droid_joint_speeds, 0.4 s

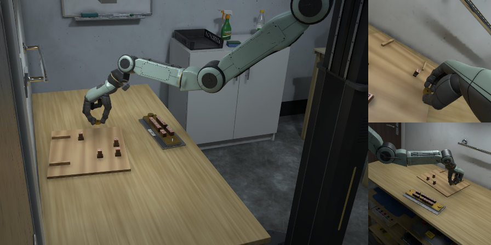R joints 37 40 55 19 -62 -33, 715 -384 69, 2 -1 -100, 99 -15 2, 16, tips 20 37 149, 31 74 150, 8 72 149, -13 50 71. Torso joints 653. Base. Camera 795 1110 774, -26 -86 -43, -96 26 4

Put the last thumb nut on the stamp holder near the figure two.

[0.08, -0.46, 0.92, 0.08, -0.54, -0.09, 0.99, 0.000, 0.004, -0.001, 0.000, -0.004, -0.001, -0.001, -0.004, 0.000, 0.000, 0.002, -0.007, 0.000, 0.000, 0.000, 0.000]
